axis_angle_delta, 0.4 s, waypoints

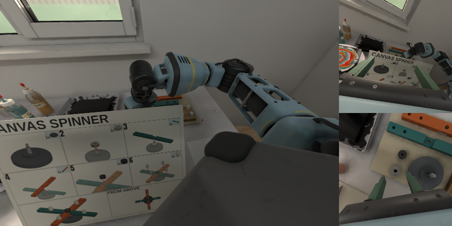R 552 -213 89, 34 2 -94, 2 -100 -1, 55. L 432 126 351, 57 -72 -39, -70 -68 21, 110. Base. Head -43 43. Camera 200 -57 431, 53 -51 -68, -69 -73 0

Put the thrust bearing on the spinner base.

right position: 1.3 0.4 -6.4; rotation: -0.01 -1.00 0.03 0.1
left position: 0.0 0.0 0.0
base: 0.0 0.0 0.0
